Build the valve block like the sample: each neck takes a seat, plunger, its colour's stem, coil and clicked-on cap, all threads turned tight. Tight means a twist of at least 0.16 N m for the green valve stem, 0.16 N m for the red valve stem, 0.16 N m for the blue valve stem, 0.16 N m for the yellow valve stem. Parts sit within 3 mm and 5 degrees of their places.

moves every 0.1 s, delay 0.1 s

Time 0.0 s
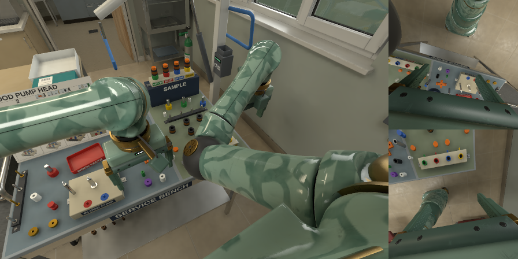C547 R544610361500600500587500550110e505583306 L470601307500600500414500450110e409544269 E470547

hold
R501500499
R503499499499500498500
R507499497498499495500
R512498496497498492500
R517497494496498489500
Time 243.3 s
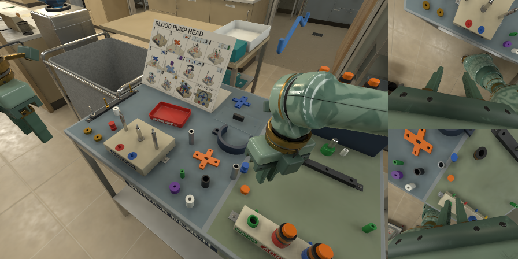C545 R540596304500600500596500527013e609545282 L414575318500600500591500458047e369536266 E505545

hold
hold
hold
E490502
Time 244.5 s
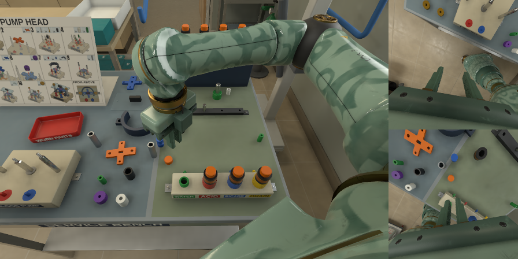C552 R484593314499600500559501581013e552543340 L377572248500600500597500523047e373534179 E467551

hold
hold
hold
hold
hold
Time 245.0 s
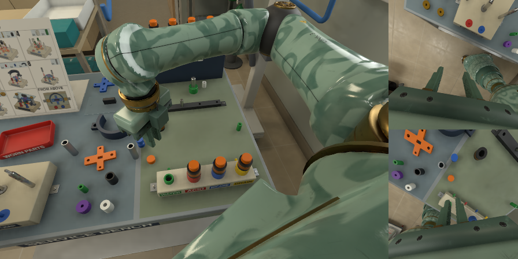C552 R476593312500600500551501586013e541543344 L375572236500600500595500532047e378534167 E461552

hold
R505501511501505500516
R509502524502510500500
R514503537502512501500
R517504546502513501500
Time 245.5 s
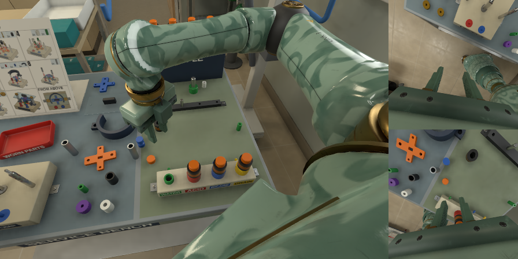C552 R478594319499600501559499581029e544543345 L375572236500600500595500532047e378534167 E461552

R519504550502513501500
R519504551502513501500
R519504550502512501500
R519504550502512500500
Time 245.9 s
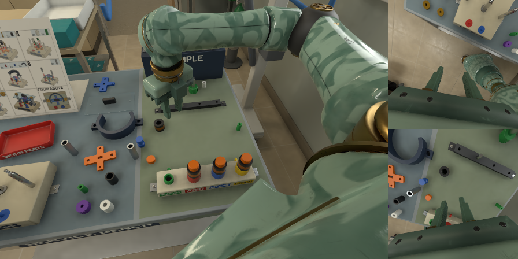C552 R486596341498600504573499568029e558544344 L375572236500600500595500532047e378534167 E461552

R519504550503512501500
R518504550503512501500
R519504550503512501500
R519504550502513501500
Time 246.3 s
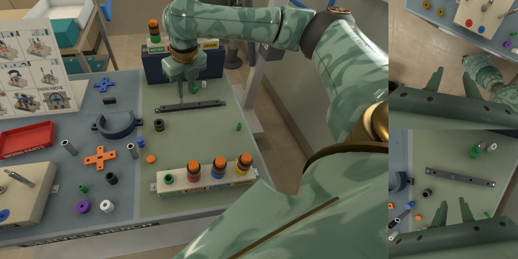C552 R494598363498600507584498553029e565544342 L375572236500600500595500532047e378534167 E461552

R518505550502513502500
R518505550503512502500
R518506550503512501500
R517509549503512501500
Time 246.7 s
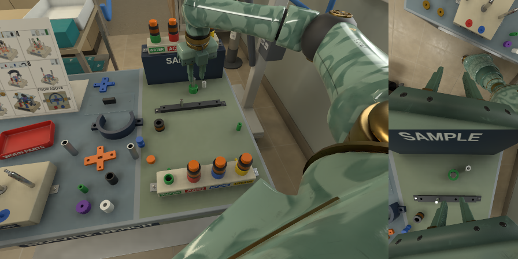C552 R503600384498599510593499537029e566546342 L375572236500600500595500532047e378534167 E461552

R516518545503512502500
R514525539503512502500
R509530525502509502500
R502531511502506501500
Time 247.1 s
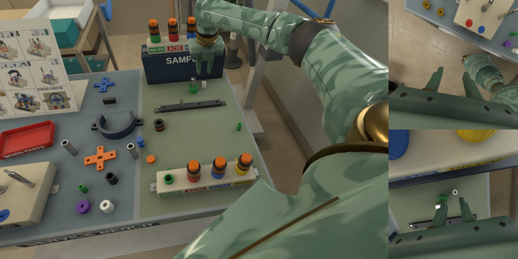C552 R510608402498599513598500520029e561549343 L375572236500600500595500532047e378534167 E461552

R499525503
R499515500
R499507499
R499502499
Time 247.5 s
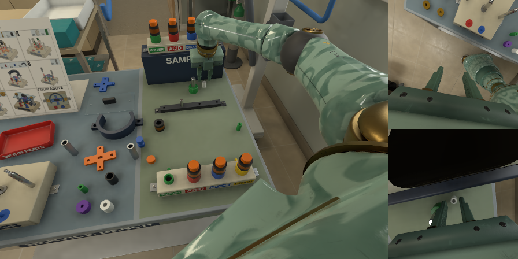C552 R510618404498599514599500516029e558554342 L375572236500600500595500532047e378534167 E461552

hold
hold
hold
R501505499
R501510499
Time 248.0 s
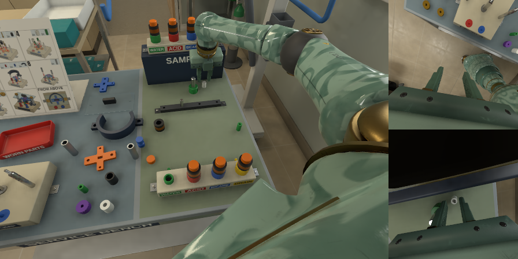C552 R510618404497599514599500516029e558554342 L375572236500600500595500532047e378534167 E461552

R501510500
R500506500
hold
hold
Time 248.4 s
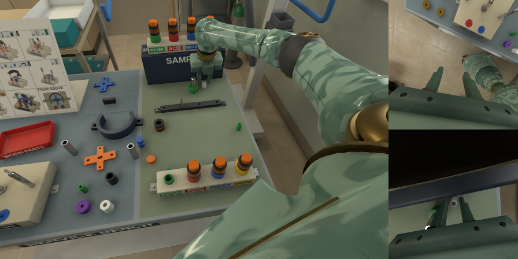C552 R510622404497599514599500516029e558555342 L375572236500600499595500532047e378534167 E461552

R501500500500500500478
hold
hold
R500499499
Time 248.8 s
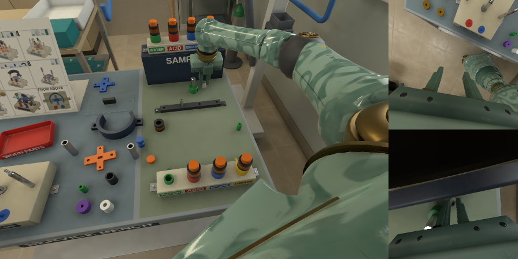C552 R510622404497599514599500516015e558556342 L375572236500600500595500532047e378534167 E461552

hold
hold
R500486500
R500471498
R498457492500497501500
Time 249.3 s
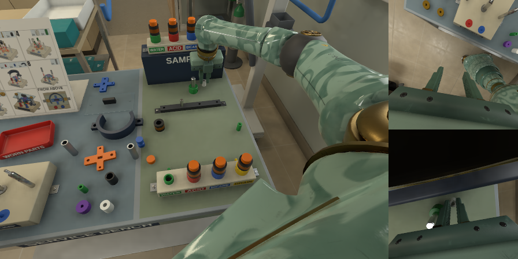C552 R510618404497599514599500516015e558555342 L375572236500600499595500532047e378534167 E461552

R496452485500493500500
R493454473499491500500
R491462461499491500500
R489474452499491500500
